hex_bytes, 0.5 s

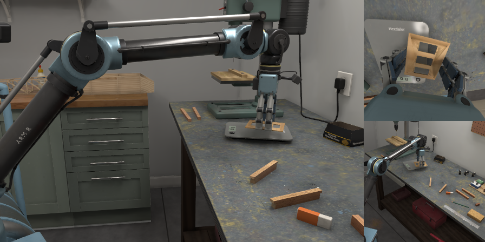R 271 286 986, 0 100 0, -36 -1 -93, 93. Camera 354, 0 28 96, 100 0 0

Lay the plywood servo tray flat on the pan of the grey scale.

7504E292F8018145D34E6
